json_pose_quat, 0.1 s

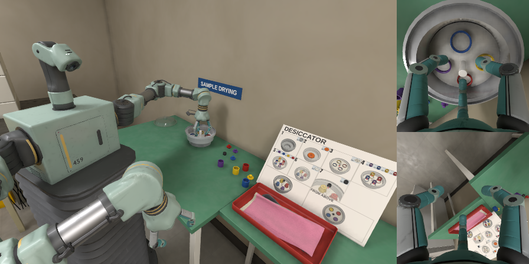R 489 -30 136, -1 39 -92, 0 92 39, 80, tips 0 -48 147, 41 24 147, -42 24 147. L 210 661 73, -4 -3 -100, -76 65 1, 59, tips 0 36 147, 35 -20 148, -31 -18 147. Base. Camera 725 -332 616, -42 79 -44, 87 48 3
{"right": {"position": [0.489, -0.030, 0.136], "rotation": [0.003, 0.003, -0.980, -0.200], "gripper": 0.080, "thumb": [0.000, -0.048, 0.147], "index": [0.041, 0.024, 0.147], "middle": [-0.042, 0.024, 0.147]}, "left": {"position": [0.210, 0.661, 0.073], "rotation": [0.023, 0.420, -0.907, 0.007], "gripper": 0.059, "thumb": [0.000, 0.036, 0.147], "index": [0.035, -0.020, 0.148], "middle": [-0.031, -0.018, 0.147]}, "base": [0.000, 0.000, 0.000]}

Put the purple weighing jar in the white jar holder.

{"right": {"thumb": [0.000, -0.049, 0.147], "index": [0.042, 0.024, 0.147]}, "left": {"position": [0.209, 0.661, 0.076], "gripper": 0.063, "thumb": [0.000, 0.036, 0.146], "index": [0.042, -0.024, 0.147]}}
